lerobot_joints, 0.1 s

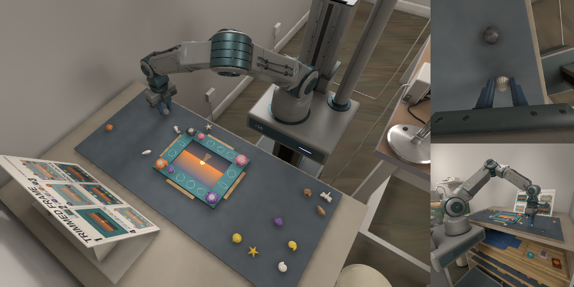R joints 11 48 -61 107 51 57 8, 346 -402 44, 1 0 -100, -97 23 -1, 27. Torso joints 495. Base. Camera 817 228 864, -45 -37 -82, -59 81 -4
{"j1.pos": 11.5, "j2.pos": 48.1, "j3.pos": -61.2, "j4.pos": 107.0, "j5.pos": 51.4, "j6.pos": 57.2, "j7.pos": 7.6, "grip.pos": 25, "t1.pos": 494.7, "forward.pos": 0.0, "left.pos": 0.0, "turn_left.pos": 0.0}

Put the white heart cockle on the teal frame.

{"j1.pos": 7.9, "j2.pos": 44.6, "j3.pos": -63.3, "j4.pos": 106.8, "j5.pos": 46.9, "j6.pos": 59.4, "j7.pos": 7.2, "grip.pos": 0, "t1.pos": 494.6, "forward.pos": 0.0, "left.pos": 0.0, "turn_left.pos": 0.0}
